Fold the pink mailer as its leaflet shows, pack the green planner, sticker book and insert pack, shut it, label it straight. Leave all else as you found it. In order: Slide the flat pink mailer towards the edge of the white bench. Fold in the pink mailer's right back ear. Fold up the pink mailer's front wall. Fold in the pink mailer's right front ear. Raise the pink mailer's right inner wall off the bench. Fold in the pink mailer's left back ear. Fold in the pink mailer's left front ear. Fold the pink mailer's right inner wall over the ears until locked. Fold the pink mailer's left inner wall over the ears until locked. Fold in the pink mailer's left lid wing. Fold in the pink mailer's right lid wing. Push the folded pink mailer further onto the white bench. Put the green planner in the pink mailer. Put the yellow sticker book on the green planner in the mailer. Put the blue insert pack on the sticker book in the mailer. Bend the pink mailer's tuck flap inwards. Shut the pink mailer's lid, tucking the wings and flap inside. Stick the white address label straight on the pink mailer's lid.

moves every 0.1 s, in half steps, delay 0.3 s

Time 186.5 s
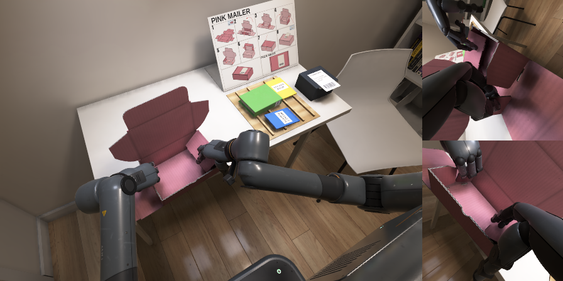C554 R501663341499600501421498562095t517491623i529603625m506602625r487540567e606642312 L447669335475584548412500453000t517461623i524448624m506448624r487447619e469631222

hold
Rt501506501m500493500
Rt502512501
Rt503526503
Rt504530501
Rt504529499
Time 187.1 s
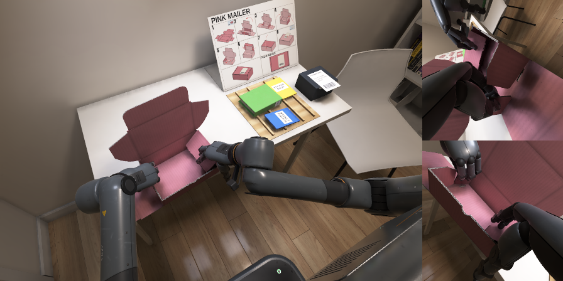C554 R501663341495600505422493562091t517494624i529603625m506600625r487540567e608642311 L448669335475584548412500453000t517461623i524448624m506448624r487447619e469631222

Rt504528496
Rt503522496
hold
Rt501510498
Rt502513495
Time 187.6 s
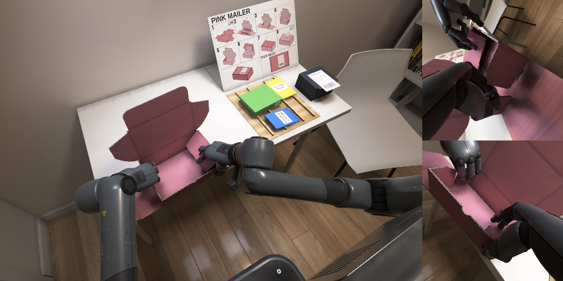C554 R501663341495600505422493562050t523535624i529603625m506600625r487540567e608642311 L448669335475584548412500453000t517461623i524448624m506448624r487447619e469631222

Rt502513495
hold
Rt502511495
Rt502510496
R499504507496502495500t501508496
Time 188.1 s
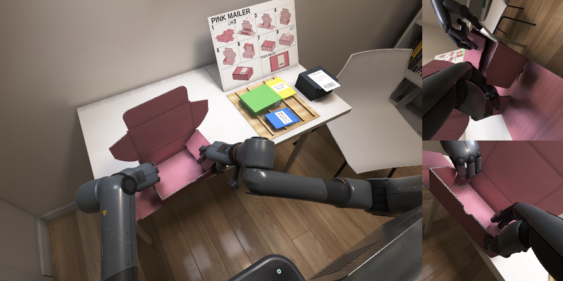C554 R502663341495600505422493562042t524544622i529603625m506601625r487540567e609642311 L448669335474584548412500453000t517461623i524448624m506448624r487447619e469631222

R497502508492502492500
R498502510492502491500
R500504509491502489500
R502508510490502487500
R504510509488504488500t500499501
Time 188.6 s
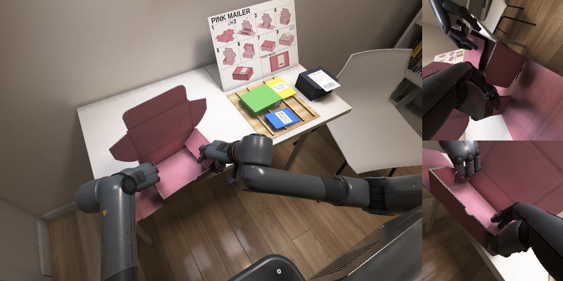C554 R502663342498600503422497563037t524547620i529603625m506599625r487540567e607642311 L447669335474584548412500453000t517461623i524448624m506448624r487447619e469631222

R503512507492504491500t500501500
Rt500502498
Rt500502498
hold
R506514504497502497500t500504497
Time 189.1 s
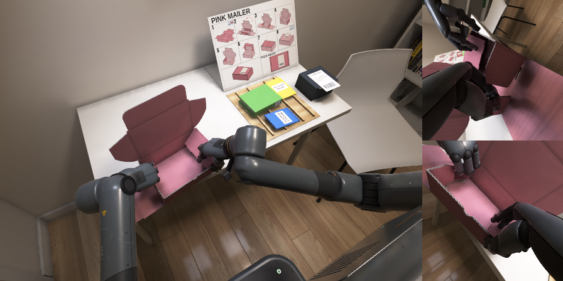C554 R501662343504600497423505563039t524545621i529603625m506599624r487540567e603641313 L447669335475584548412500453000t517461623i524448624m506448624r487447619e469631222

R507514506504498505500 Lr500503499
R506514504509494511500
R504512505508496508500
R502510504501498502500t499501502
Rt500503502
Rt500505501
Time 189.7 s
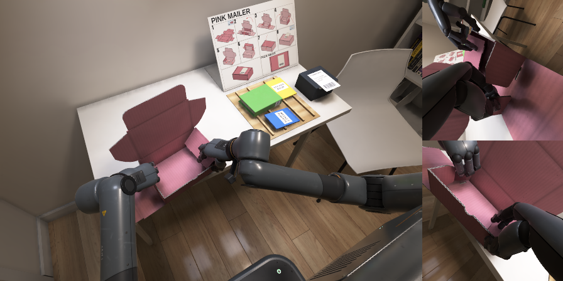C554 R502663343498600502421498561038t524546619i529603625m506599624r487540567e607642312 L447669335475584548412500453000t517461623i524448624m506448624r487447619e469632222

Rt502512496
Rt503519490
Rt503519489
Rt503517490
R499502503t501509493
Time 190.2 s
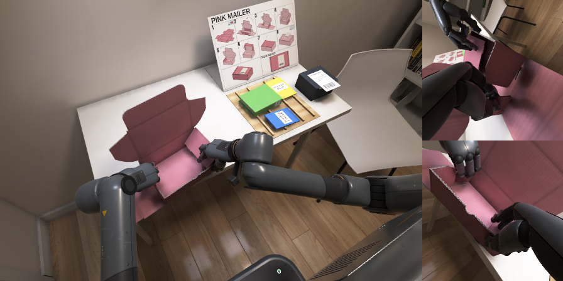C554 R502664343497600503420496560035t524548621i529603625m506598625r487540567e608642312 L447669335474584548412500453000t517461623i524448624m506448624r487447619e469631222

Rt500500497
Rt498491502
hold
Rt499497502
hold
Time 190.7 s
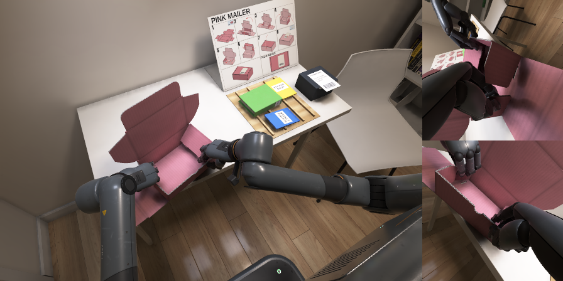C554 R502664343498600502421497561015t527567610i529603625m506594625r487540567e608642312 L447669335474584548412500453000t518461623i524447624m506448624r487448619e469632222

hold
hold
Rt496477511i500504498
Rt496476510
Rt496473509i500505498
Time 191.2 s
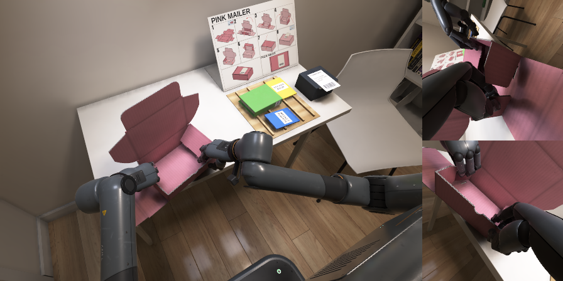C554 R502664343498600502421497561021t526560613i529603625m506594625r487540567e608642312 L447669335474584548412500452000t518461623i524447624m506448624r487448619e469631222

Rt496471505i501506498
Rt496472503
Rt496474500i500503499
Rt497479498i500499500
Rt498487498
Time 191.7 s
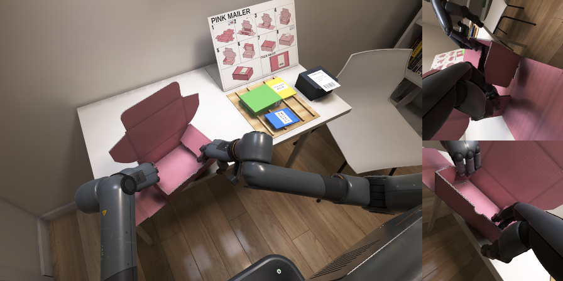C554 R502664343497600502420497561058t520525625i529606623m506594625r487540567e608642312 L447669335474584548412500452000t518461623i524447624m506448624r487448619e469631222

Ri500498501
Ri500495501
Ri500496501
hold
R501502502500498500500t500502500i500496501m500498500
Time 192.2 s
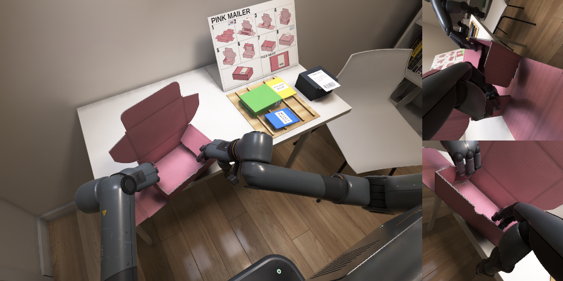C554 R502664343497600502420497561083t516500624i529606623m506594625r487540567e608642312 L447669335474584548412500452000t518461623i524447624m506448624r487448619e469631222

R506508513503486501500t500508500i499490501m500492500
R510514524506474504500t500511500i499486501m500489500
R511516530508466503500t500511500i499489500m500489500
R512516532510464502500t500510500i499490500m500488500
R512518532510466502500t500510500i499490500m500488500
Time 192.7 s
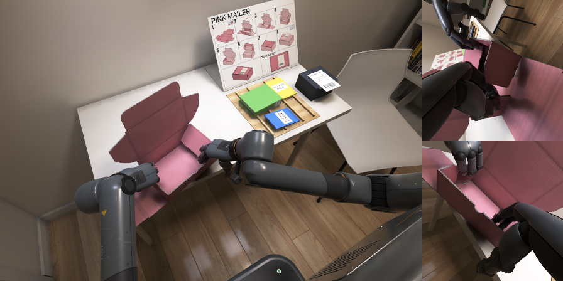C554 R503665345496600504416495555072t516504624i528595625m506591625r487540567e609641313 L447669335474584548412500453000t518461623i524447624m506448624r487448619e469632222

R511520530509466500500t500509500i499490500m500488500
R506518530508468499500t500508500i500503500m500487500
R501518528510468498500t501502500i500499500m500497499r500500499
R497516528512466497500t501511497i500493499m500494497r500500497
R494514527511466495500t503526492i499481497m500485495
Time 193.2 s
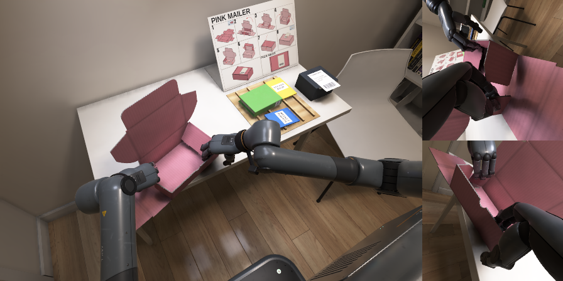C554 R504667352490599511403487523045t517520624i527582625m506580625r487540567e618636322 L448669335475584548412500453000t517461623i524447624m506448624r487447620e469631222

R493512525511466495500t502522493i499483498m500487497r500500497
R494510522514466496500t501513496i499485498m500489498r500500497
R494510522515468495500t500506499i499487498m500491499r500500497
R494510520515468495500t498477507i500497501m500504504r500500504
R491510519515466495500t497473507i500497501m500507504
